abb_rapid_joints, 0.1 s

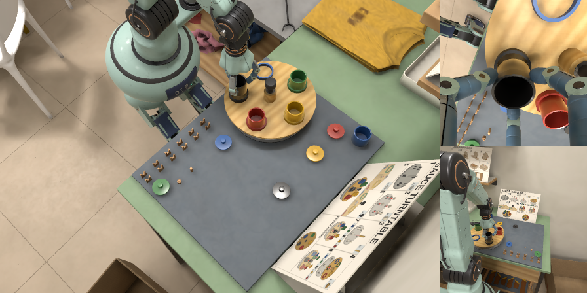R joints -8 -10 135 -2 43 11, 273 41 138, 1 0 -100, 100 -3 1, 44, tips 0 -29 146, 26 15 146, -27 16 146. Torso joints 172. Base. Camera 797 -463 1171, -36 27 -89, 71 70 -7
MoveAbsJ [-8.3,-10.2,135.4,-2.1,43.1,11.2], vmax, fine, tool0;
g_MoveTo 44.0;
Set_thumb [0.0,-29.4,146.5];
Set_index [25.6,14.9,146.4];
Set_middle [-26.9,15.5,146.2];
Set_torso [172.0];
Set_base [0.0,0.0,0.0];

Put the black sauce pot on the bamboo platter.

MoveAbsJ [-8.2,-9.6,135.9,-2.1,42.0,11.1], vmax, fine, tool0;
g_MoveTo 29.5;
Set_thumb [0.0,-19.0,142.9];
Set_index [13.6,7.1,141.5];
Set_middle [-14.7,6.9,141.2];
Set_base [-0.1,-0.1,0.0];
